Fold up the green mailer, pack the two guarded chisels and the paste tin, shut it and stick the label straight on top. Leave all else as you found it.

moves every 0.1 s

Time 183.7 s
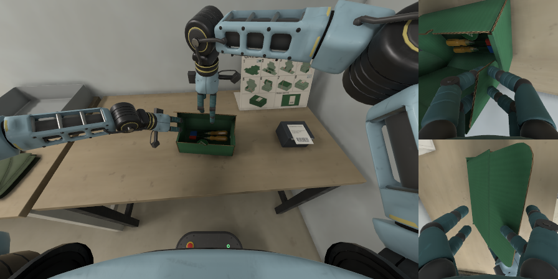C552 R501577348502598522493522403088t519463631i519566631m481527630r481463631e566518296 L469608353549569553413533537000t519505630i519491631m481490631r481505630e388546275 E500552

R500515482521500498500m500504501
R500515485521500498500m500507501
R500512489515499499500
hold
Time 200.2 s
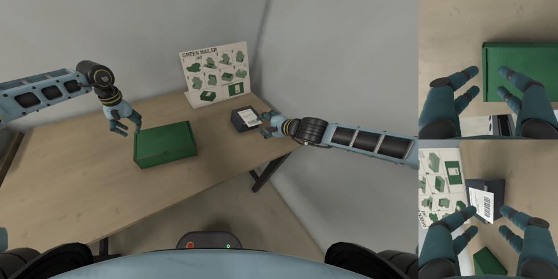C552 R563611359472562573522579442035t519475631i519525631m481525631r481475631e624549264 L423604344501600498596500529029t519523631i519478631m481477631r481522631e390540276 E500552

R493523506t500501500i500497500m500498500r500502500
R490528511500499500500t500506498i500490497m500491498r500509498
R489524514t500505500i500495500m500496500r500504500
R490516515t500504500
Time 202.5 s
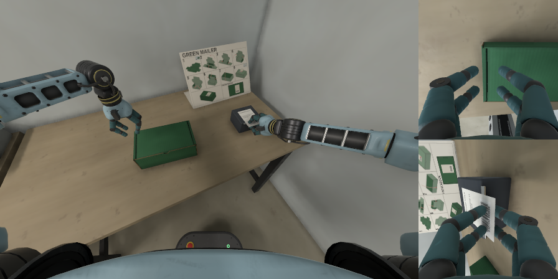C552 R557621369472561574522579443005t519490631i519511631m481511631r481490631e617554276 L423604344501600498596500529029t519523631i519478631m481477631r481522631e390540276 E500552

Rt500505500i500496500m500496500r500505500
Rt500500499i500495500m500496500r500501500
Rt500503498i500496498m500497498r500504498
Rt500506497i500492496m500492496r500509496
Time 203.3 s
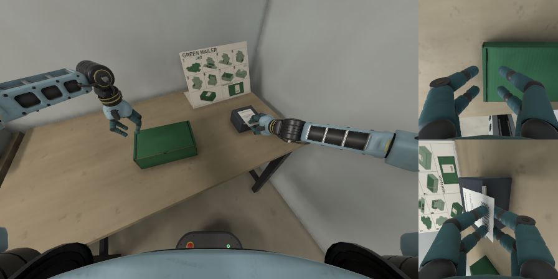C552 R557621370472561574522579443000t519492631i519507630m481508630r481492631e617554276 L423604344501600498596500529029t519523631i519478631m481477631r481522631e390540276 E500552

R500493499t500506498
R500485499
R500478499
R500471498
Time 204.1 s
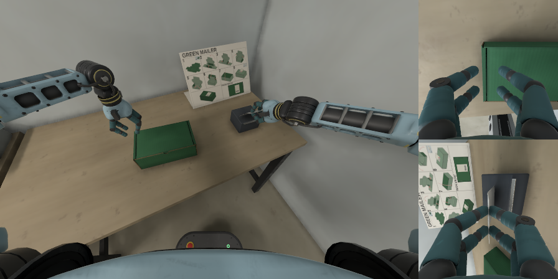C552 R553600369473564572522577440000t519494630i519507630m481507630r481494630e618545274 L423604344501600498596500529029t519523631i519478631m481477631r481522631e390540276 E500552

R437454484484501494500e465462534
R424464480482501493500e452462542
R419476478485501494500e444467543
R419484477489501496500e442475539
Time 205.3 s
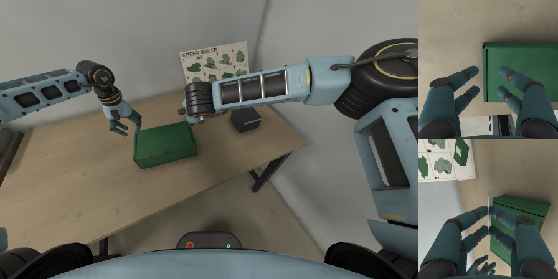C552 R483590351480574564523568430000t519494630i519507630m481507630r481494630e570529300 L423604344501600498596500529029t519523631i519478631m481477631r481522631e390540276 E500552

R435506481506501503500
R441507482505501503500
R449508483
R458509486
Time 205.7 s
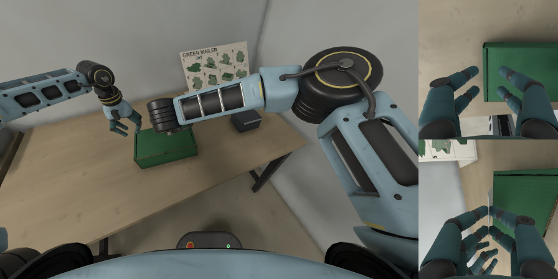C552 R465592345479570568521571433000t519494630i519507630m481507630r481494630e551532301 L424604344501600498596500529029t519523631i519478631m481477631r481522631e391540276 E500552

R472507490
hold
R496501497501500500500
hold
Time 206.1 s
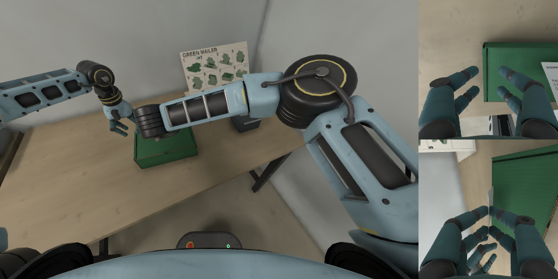C552 R459594344479570569520572433000t519494630i519507630m481507630r481494630e545534300 L424604344501600498596500529029t519523631i519478631m481477631r481522631e391540276 E500552

hold
hold
R501508499500497500500
R501517499500495500500
R502523497500495500500
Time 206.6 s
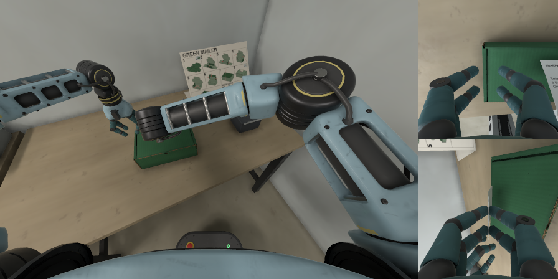C552 R459596344477569568522572434000t519494630i519507630m481507630r481494630e545535300 L424604344501600498596500529029t519523631i519478631m481477631r481522631e391540276 E500552

R503524494
R505524490500498500500e501509502
R505523487e499507501 L504500500
R505523486e498508501 L519502505
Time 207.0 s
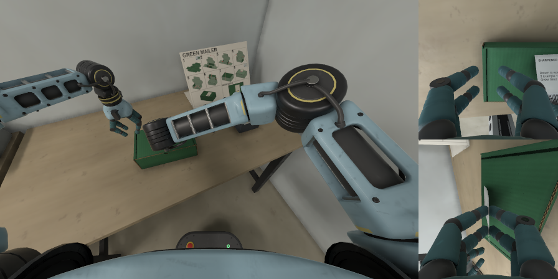C552 R460604341475569568524572435000t519494630i519507630m481507630r481494630e545538301 L424604344501600498596500529029t519523631i519478631m481477631r481522631e391540276 E500552

R505522486e498509501 L537505511499500500500
R505522487e498510501 L552507516498500500500
R505520488e498510501 L558508518
R504514491e497506500 L558510517498499499500
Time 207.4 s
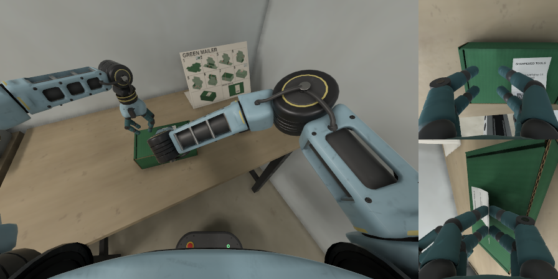C552 R461611337475569568524572435000t519494630i519507630m481507630r481494630e545541301 L437607349501600496596500529029t519523631i519478631m481477631r481522631e399540285 E500552

R502508494 L554511514
L546514510
L539514506
L527515503
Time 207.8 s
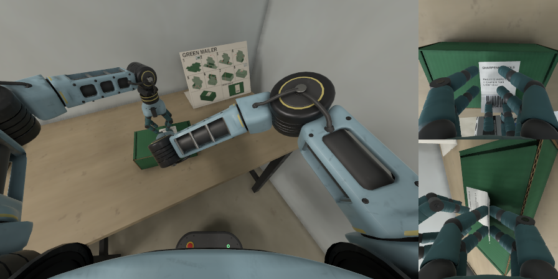C552 R461613336475570568524572435000t519494630i519507630m481507630r481494630e544541301 L452611353502600494595500530029t519523631i519478631m481477631r481522631e409541293 E500552

L516514501
L507514499
L503512498
hold
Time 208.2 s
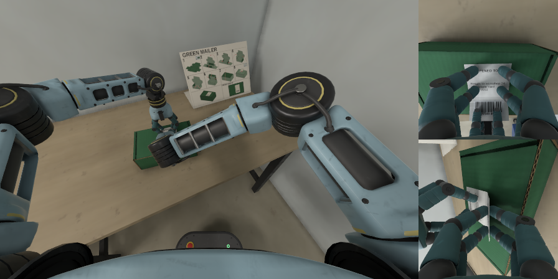C552 R461613336475570567524572435000t519494630i519507630m481507630r481494630e544541301 L456615353502600495595500530029t519522631i519478631m481477631r481522631e412543295 E500552

L501506498
Lt499501500
hold
L500506499
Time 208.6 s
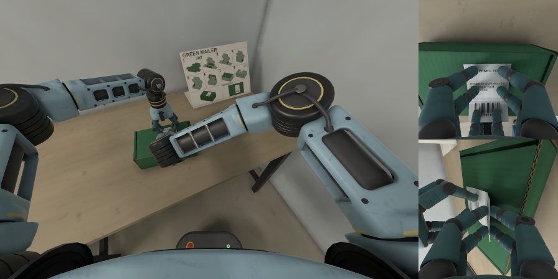C552 R461613337475569568524572435000t519494630i519507630m481507630r481494630e544542301 L456615354502600496595500530029t519522631i519477631m481477631r481522631e412543295 E500552

hold
hold
R501499499t500502499i500497499m500497499r500503499
R501498499t500501500i500500499m500499500r500501500 L500505499
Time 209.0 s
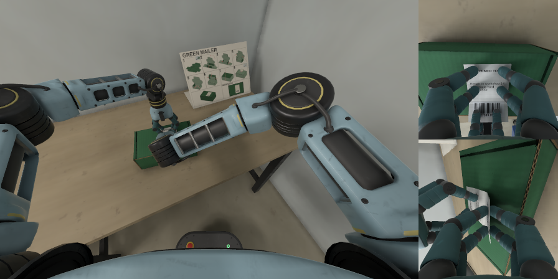C552 R461613337475569568524572435000t519494630i519507630m481507630r481494630e543542302 L456615354502600496595500531029t518522631i519477631m481477631r481522631e412543296 E500552

Rt500498500i500502500m500502500r500498500
R501498500t500496500i500504500m500504500r500496500
R501498500t500488500i500511500m500512500r500488500
R501497500t500488500m500514500 Lr500501501
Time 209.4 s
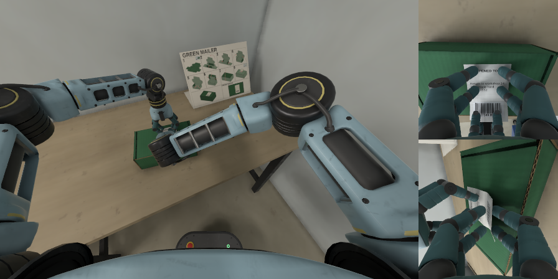C552 R461612337475569568524572435012t519486631i519514630m481514631r481487630e544541302 L456615354502600496595500531029t518522631i519477631m481477631r481522631e412543296 E500552

Ri500508501m500514500 Lt500502501m500500501
R501498498m500511500
R502498494r500498501 L501504498
R503498490m500507500 Li500500501r500501500
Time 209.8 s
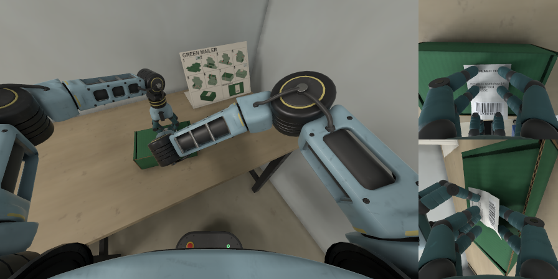C552 R461612336476569568524572435023t519480631i519519631m481523631r481481631e544541301 L456615354502600496595499530028t518522631i519478631m481477632r481523632e412543295 E500552

R504499487m500505500
R504499487m500503500
R504500488m500501500 Lm500500499
R504499487m500495501
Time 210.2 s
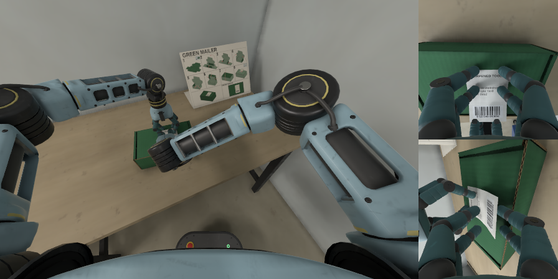C552 R462612333475569568524572435023t519480631i519519631m481526631r481481631e545540302 L456615354502600496595499530028t518523631i519479631m481477631r481523631e412543295 E500552

R507499481m500494501 L501504493r500499500
R511497474499500500500m500494500 L503504487498500500500
R519493471494501498500 L505504482i500498501
R528489473489502496500 L506504479497500500500t500501500
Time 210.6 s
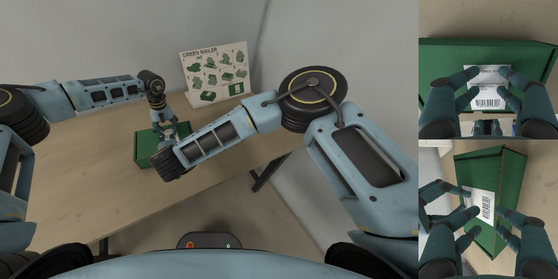C552 R466611325476572565525570433023t519480631i519519631m481521631r481481631e547539302 L457615351502600496595499530028t519523631i519479631m481477631r481522631e410543294 E500552

R536486480484503494500 L506504479i500497501
R542485488481502492500e540484502 L506504480496500500500i500497502
R547482499480499491500e548484500 L506504480i500496502
R551479510480495490500e553484497 L506504479
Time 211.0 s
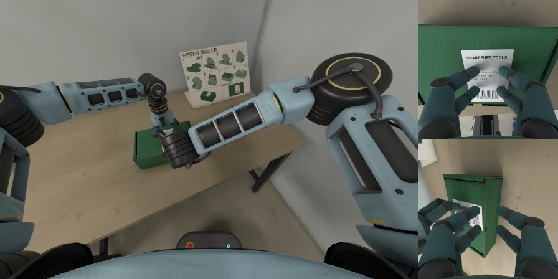C552 R480606321483585550529553420023t519480631i519519631m481520631r481481631e558534302 L459615345502600494595500530028t519523631i519479631m481477631r481522631e409543293 E500552

R553477521483491490500 L506505479
R553476528485488490500 L506505479498500499500i500495502
R553477533486486490500 L505505479
R553477535487485490500 L505505479i500495501
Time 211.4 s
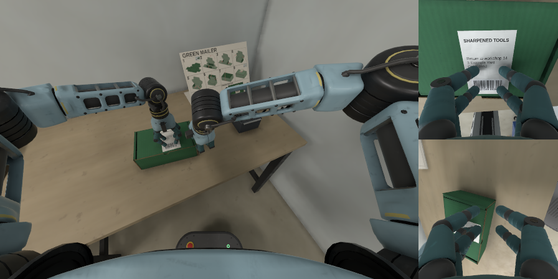C552 R496600330488593533545535418023t519480631i519519631m481520631r481481631e575531300 L461616339502600494595500530028t519523631i519479631m481477631r481522631e406542292 E500552

R553477536487485490500 L505505479t500500501
R550478533488486491500 L505505479i500495501
R536484523492489493500 L506505479t499499500
R520491513 L505503480t499500500i500496501
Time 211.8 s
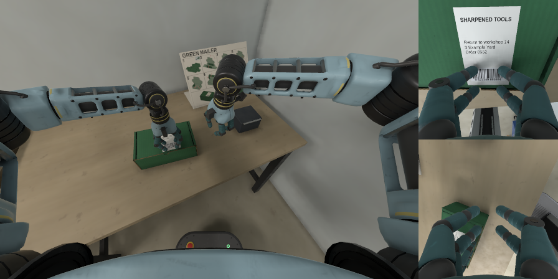C552 R511593339493598521559521422023t519480631i519519631m481520631r481481631e584531298 L462616334502600494595500530029t519522631i519476631m481477631r481522631e404542290 E500552

L503492484
L498480489e496490495
L485471490500500500500i500499500
L472469487502500501500i500503500
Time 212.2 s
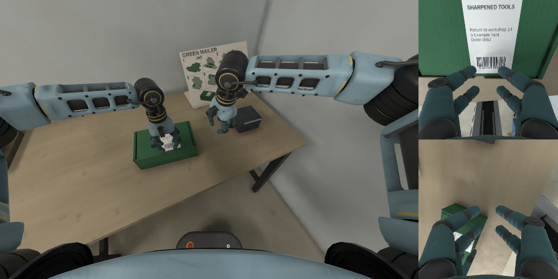C552 R512593340493598520560520423023t519480631i519519631m481520631r481481631e585531297 L462611330502600493595500530032t518522631i519474632m481477631r481522631e402539288 E500552

L458473482504500501500i500503499
R500499498 L449478479505500501500
L443481478505500502500
L442483477505500502500i500501500
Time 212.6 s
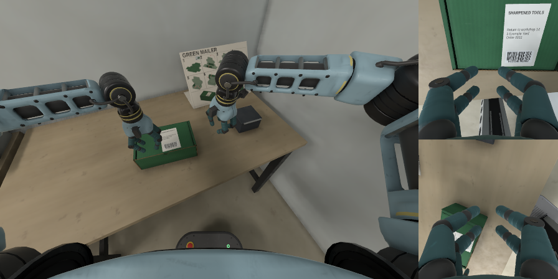C552 R512593340494598520560520423023t519480631i519519631m481520631r481481631e585531297 L445603324501600499595499530029t518522631i519477631m481477631r481522631e390538275 E500552

L442483477505500503500
L442483477505500503500
L442483477505500503500
L442483476505500503500
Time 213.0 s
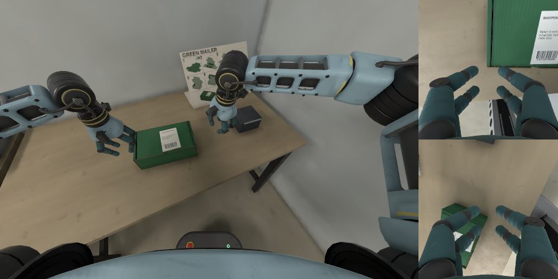C552 R512593340494598520560520423023t519480631i519519631m481520631r481481631e585531297 L426597317499600505595499530029t518522631i519477631m481477631r481522631e380543257 E500552

L442483476505500503500
L445484478505500503500
L459489483
hold
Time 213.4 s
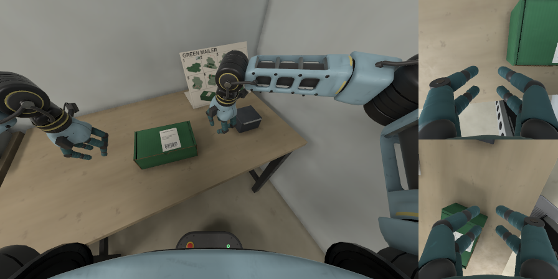C552 R512593340494598520560520423023t519480631i519519631m481520631r481481631e585531298 L411593311498599510595499530029t518522631i519477631m481477631r481522631e376550240 E500552

hold
hold
L500499499
hold
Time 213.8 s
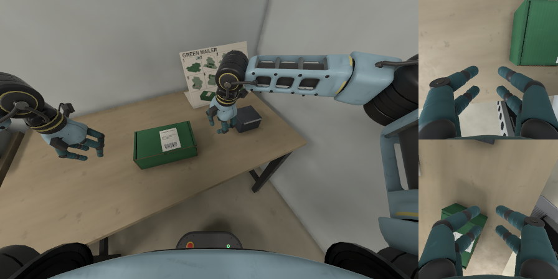C552 R512593340494598520560520423023t519480631i519519631m481520631r481481631e585531297 L409593311497599510595500530029t518522631i519477631m481477631r481522631e375551238 E500552

hold
hold
hold
hold
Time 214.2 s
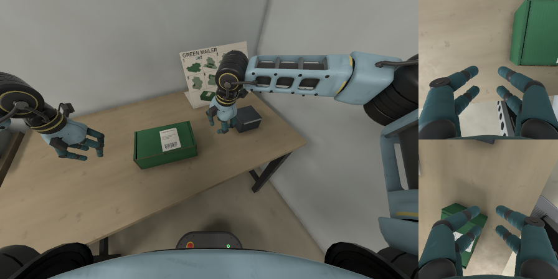C552 R512593340494598520560520423023t519480631i519519631m481520631r481481631e585531298 L409593311497599510595500530029t518522631i519477631m481477631r481522631e376551238 E500552

hold
hold
hold
hold
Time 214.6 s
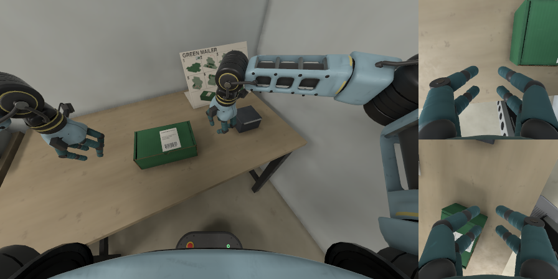C552 R512593340494598520560520423023t519480631i519519631m481520631r481481631e585531298 L409593311497599510595500530029t518522631i519477631m481477631r481522631e376551238 E500552

done
